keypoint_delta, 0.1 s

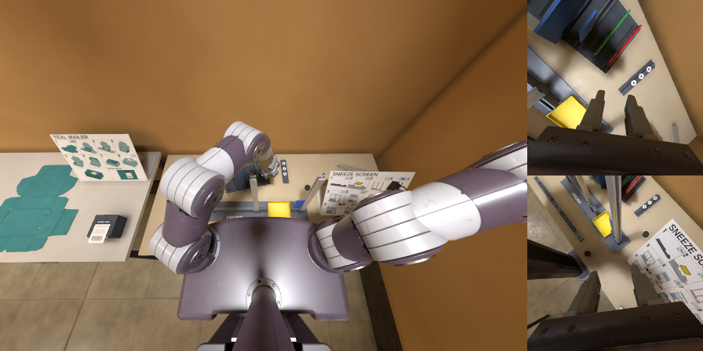R 378 622 196, -44 87 25, 45 -3 89, 50. L 34 805 450, 8 95 31, 70 -28 66, 34. Base. Head 0 62. Camera 1768, 0 88 47, 100 0 0

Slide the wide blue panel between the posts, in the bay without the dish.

R500500501500500499500500499 L464501530490504495480496504 B500500500 E501500
